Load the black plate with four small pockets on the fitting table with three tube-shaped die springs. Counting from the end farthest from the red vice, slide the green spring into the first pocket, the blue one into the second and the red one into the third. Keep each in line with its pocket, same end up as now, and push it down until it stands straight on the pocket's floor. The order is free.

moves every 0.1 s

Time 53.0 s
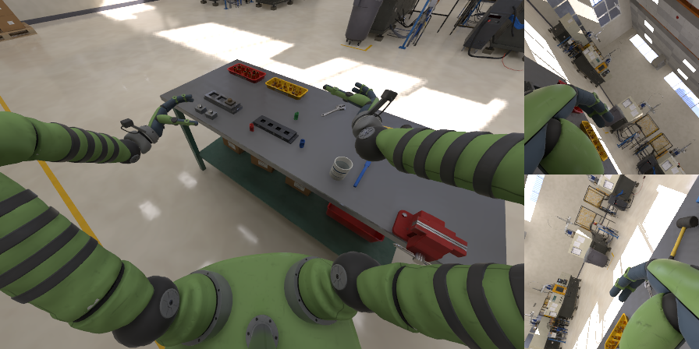C555 R564571382457497590587523543118t515472641i523610644m506610644e587527240 L439595388594498533533511406118t515527641i523390644m506390644e401535280

R500499499t500501500 L500499499
R500503503499499498500t500506502i500494500m500494500
R500508511498497494500t500511502i500488500m500488500
R500516522497495489500t500511504i500488500m500488500
R500522532496493483500t500512501i500488500m500488500
R500528539494491480500t500510500i500488500m500488500 L501499499
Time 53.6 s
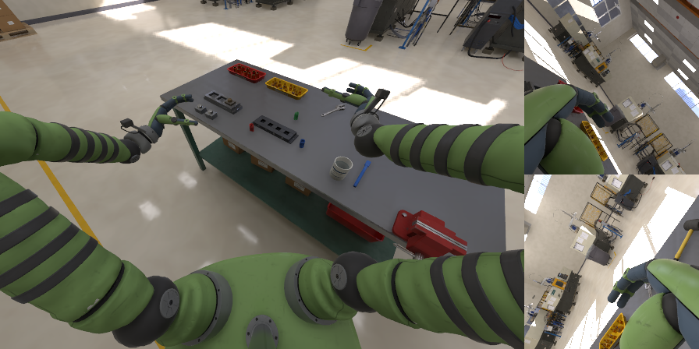C554 R563576388453505588587515546097t515485645i523597644m506597644e589526248 L438595388594498533533510406118t515527641i523390644m506390644e401535280

R500530542494490479500t500506498i500488500m500488500
R499530542493490478500t500505499i500488500m500488500
R499530542494490478500t500506501i500488500m500488500
R498530542494490478500i500488500m500488500
R498530543494490478500t500508499i500490500m500489500
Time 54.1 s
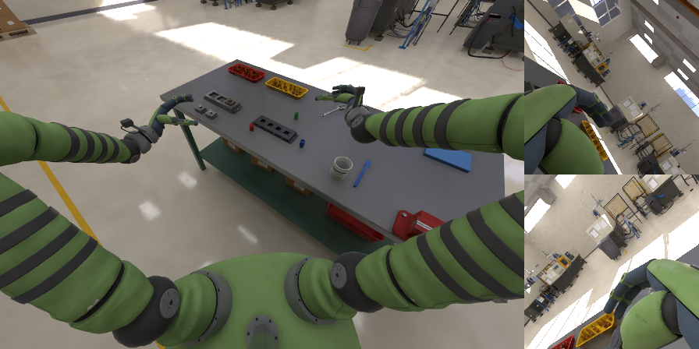C555 R563589405446528579581493558068t515495645i523577644m506578644e591526269 L439595388594498533533510406118t515527641i523390644m506390644e401535280

R498530543494491478500t500506500i500495500m500495500
R498530543494491478500t500509501i500497500m500497500
R498530543494491478500t500512502
R497530543493490479500t500504501i500496499m500497499
R496529543494490479500t500515502i499489497m500494498
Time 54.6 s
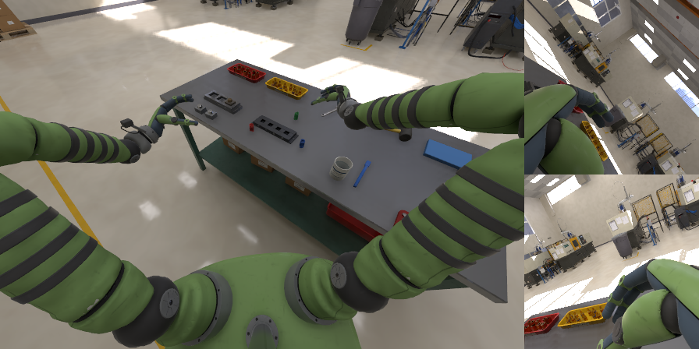C555 R562604423448552568567476570048t515508646i523570644m506571644e592531289 L439595388594498533533510406118t515527641i523390644m506390644e401535280

R496529543494490478500t500503500i500501500m501500500
R496530543494490478500t500510501i500497500m500498500
R496530543494491478500t500497499i501506502m500503501
R495530543494491478500
R495530543494491478500
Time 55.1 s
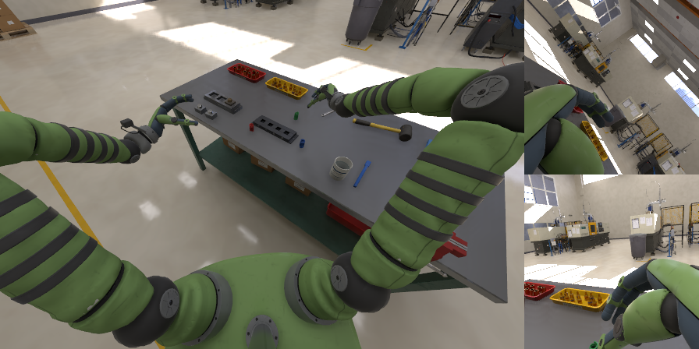C555 R561618440459572555548465581042t515513647i523569644m506570643e588539308 L439595388594498533533510406118t515527641i523390644m506390644e401535279

R495531543494490478500i500502500
R495531543494490478500
R495531543494490478500
R494530544494490478500
R494529545494491478500
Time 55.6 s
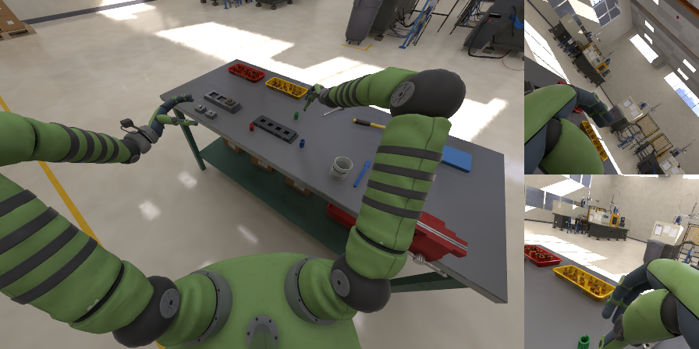C555 R560632457477587543524462590044t515512646i523571644m506570643e576549326 L439595388594498533533510406118t515527641i523390644m506390644e401535279

R494527546494491478500
R494523545495491479500
R494518541495492481500
R496514535497494486500
R497509529
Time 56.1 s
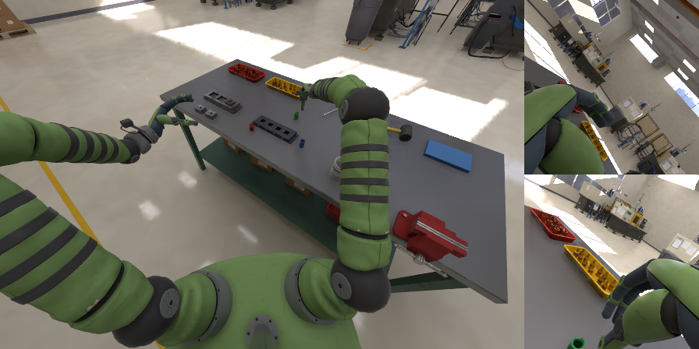C555 R559642475498594534502467594044t515512646i523571644m506570643e562566342 L439595388594498533533510406118t515527641i523390644m506390644e401535279

R498506520500498496500
hold
hold
R501499500
hold
hold
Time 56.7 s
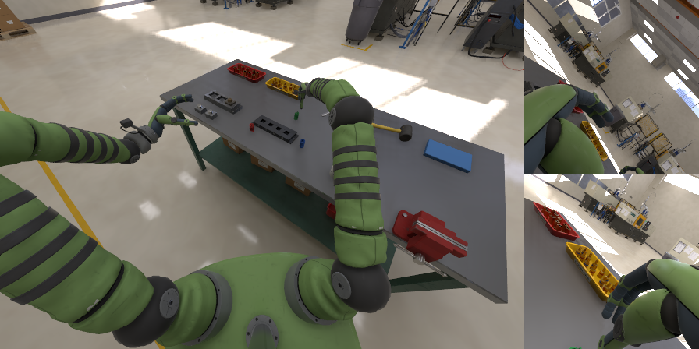C555 R558643480500594533499467594044t515512646i523571644m506570643e560572346 L439595388594498533533510406118t515527641i523390644m506390644e401535279

R499505503
R498513507
R496524512500500501500
R495532514
R495536512
